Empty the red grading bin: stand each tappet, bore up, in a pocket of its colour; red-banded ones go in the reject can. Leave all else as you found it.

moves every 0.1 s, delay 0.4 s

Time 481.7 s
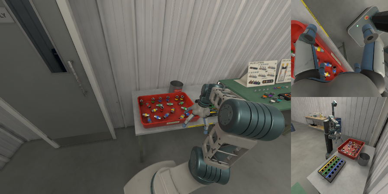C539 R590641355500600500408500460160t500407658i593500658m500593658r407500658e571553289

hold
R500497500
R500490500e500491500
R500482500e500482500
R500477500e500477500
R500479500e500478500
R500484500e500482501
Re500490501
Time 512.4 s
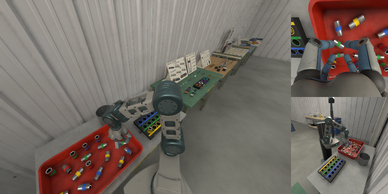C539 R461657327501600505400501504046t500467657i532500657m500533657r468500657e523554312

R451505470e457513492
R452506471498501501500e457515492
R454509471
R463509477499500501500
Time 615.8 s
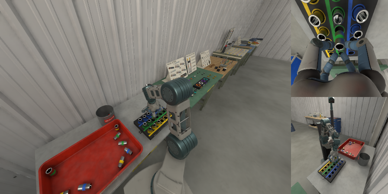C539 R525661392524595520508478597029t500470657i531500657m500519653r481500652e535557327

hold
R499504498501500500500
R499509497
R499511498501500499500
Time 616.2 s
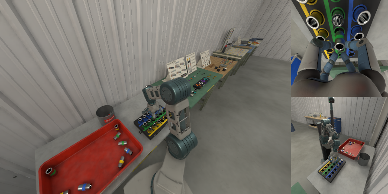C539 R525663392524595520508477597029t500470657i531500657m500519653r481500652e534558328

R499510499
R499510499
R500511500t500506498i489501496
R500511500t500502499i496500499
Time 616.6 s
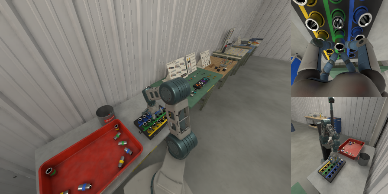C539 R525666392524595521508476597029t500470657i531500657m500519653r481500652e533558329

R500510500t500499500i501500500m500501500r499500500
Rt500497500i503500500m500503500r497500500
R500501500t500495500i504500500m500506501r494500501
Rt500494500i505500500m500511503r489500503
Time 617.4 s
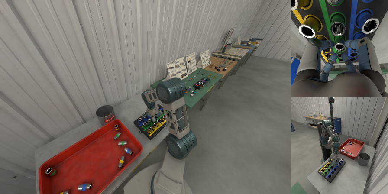C539 R525672392525594522508476597038t500466657i535500658m500522653r477500653e530560332

R494483493500501500500r497500501
R486477484500502500500m500502501
R477477474500504499500t500496500i504500500m500506501r494500501
R470481465500505499500m500506500
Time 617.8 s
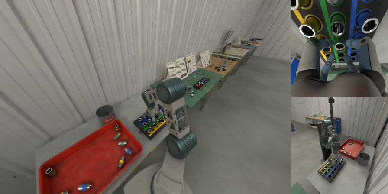C539 R525671392525594522508476597052t500463657i537500658m500534657r466500657e531560332

R465486459499506499500m500504500r496500500e494496481
R463489456499506499500
R462492455499507499500t500499500
R461494455499507499500
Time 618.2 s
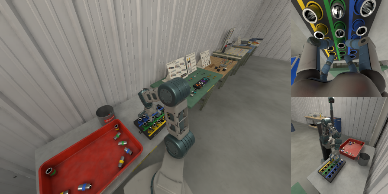C539 R518662384526594521511475596058t500461658i538500658m500538658r462500658e531557325

R461495455499506499500
R462495455499506499500
R462497455499507499500
R461498455499507499500
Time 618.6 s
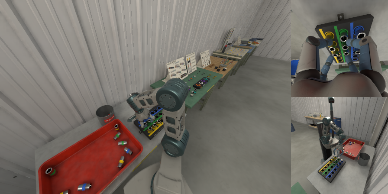C539 R503658365528594519519475595062t500459658i541500658m500541658r459500657e528555318

R461499455499506499500
R461500455500506498500
R462502455500506498500
R461503454499506499500
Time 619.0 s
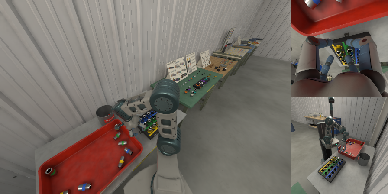C539 R487656347531594516528475593063t500459658i541500658m500541658r459500657e521554314

R462503455499506499500
R462504456500506499500
R461506456500506499500e465512489
R461507455500506499500e462513487
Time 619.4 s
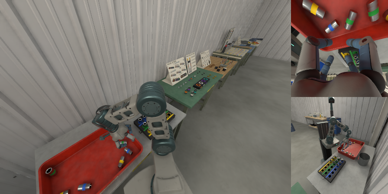C539 R472656328534593514535474590063t500459658i541500658m500541658r459500657e509555311

R463508456499507499500e461512487
R461509456499507499500e460513486
R462510456500506499500
R463512456500506500500
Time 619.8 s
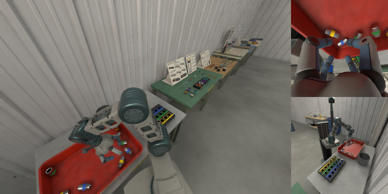C539 R456658309537592511542473587063t500459658i541500658m500541658r459500657e494558307

R464514458500506500500
R466515462500506499500
R473514470
R482511480499503500500
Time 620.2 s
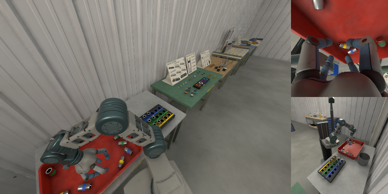C539 R441662290540591508549471582063t500459658i541500658m500541658r459500657e477564300

R492507491
R497503497
hold
hold
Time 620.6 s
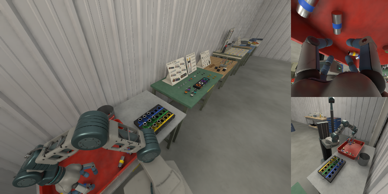C539 R429667276542590506553470579063t500459658i541500658m500541658r459500657e461571291

hold
R500505501
R500511501
R500519501500501500500
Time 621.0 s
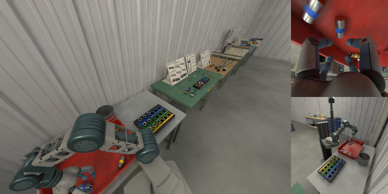C539 R427669274542591505555470578063t500459658i541500658m500541658r459500657e458572290

R499524501
R499524501500501500500
R499521500t500506500i494500500m500494500r506500500
R500515500t500512500i488500500m500488500r512500500
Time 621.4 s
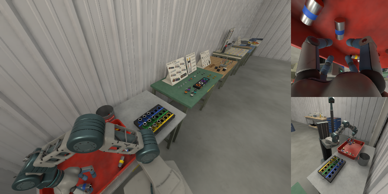C539 R427672274542591505555470578063t500459658i541500658m500541658r459500657e458573290

R500509500t500512500i488500500m500488500r512500500
Rt500512500i488500500m500488500r512500500
Rt500501499i497500499m500498499r501500499
Rt500503497i493500496m500497497r502500497
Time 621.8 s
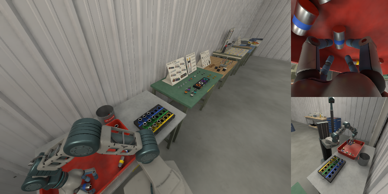C539 R427681274542591504556470577057t500462658i538500658m500538658r462500657e454578289

hold
Rt500508498i489500496m500494498r507500498
hold
R500495500
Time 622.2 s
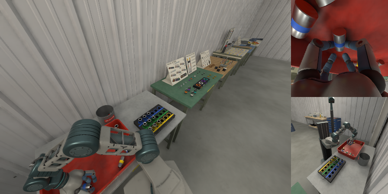C539 R427682274542591504556470577039t500469658i532500659m500527657r472500657e453579289

R500490500e506497503
R501484500500500502500e511493504
R501479500500500505500
R502473500499500511500
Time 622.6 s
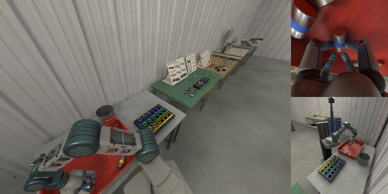C539 R427682274542591505556470577033t500470658i531500658m500522655r478500655e453579289

R502470500498500518500
R503467501498500523500
R503467501498500525500
R503470500497500524500
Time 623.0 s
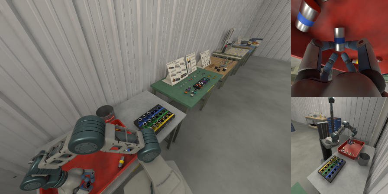C539 R427676274537593504557473578032t500470658i532500658m500521655r479500654e458575290

R502475500497500521500
R502482500498500516500
R501488500499500510500
R500494500500500505500
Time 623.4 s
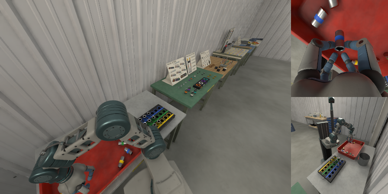C539 R427663275505600501562496578032t500470658i532500658m500521655r479500654e479563295

R500498500
hold
hold
hold
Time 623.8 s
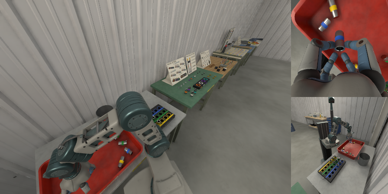C539 R427656275485599498562511578032t500470658i532500658m500521655r479500654e494557299

R504498506t500509497i484501495m500496499r503500499
R510497514501499499500i483501494m500494498r505500498
R520494527502498497500t500510496i483501494
R527493537502498495500i483501493m500497498
R531492544502497494500i483501493
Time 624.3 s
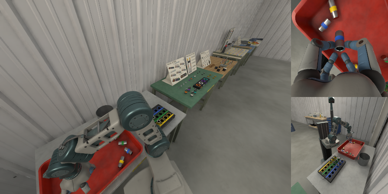C539 R427656274485599498562511578032t500470658i532500658m500521655r479500654e495557299

R533493546502497494500i483501494
R534493547503497494500i483501493
R534494547503497493500i483501494
R534494547503497493500i483502494
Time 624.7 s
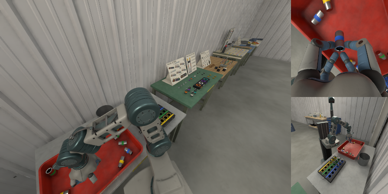C539 R434654285488599500560507579026t500471657i531500658m500516653r483500653e502555304

R534495547503497493500i483502494
R534496548503498493500i483502493
R534496548503498493500i483502493
R533497547502497493500i483502493
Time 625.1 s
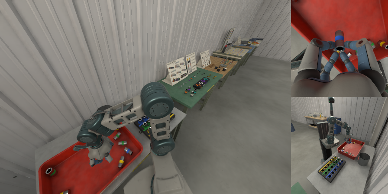C539 R448652304497600503557499582025t500471657i531500658m500515652r484500653e514554309

R534497547502497493500i483502493
R534497547503497494500i483502493
R534498547503497494500i483502493
R533499548503497493500i483502493
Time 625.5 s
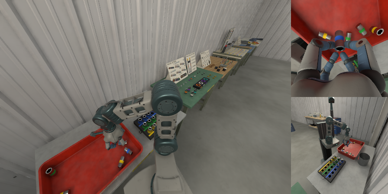C539 R462650324506600507553491584025t500471657i531500658m500515652r484500653e522553311

R533499548503497493500i483502493
R533499548503497493500i483502493
R534499548503497493500i483502493
R533500548502498493500i483502493
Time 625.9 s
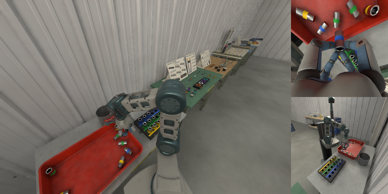C539 R476649344514598510548484586025t500471657i531500658m500515652r484500653e526553313

R533501548502497493500i483502493
R533501548503497493500i483502493
R533502548503497493500t500509497i483503493
R533502548503497493500i483503493e494512524
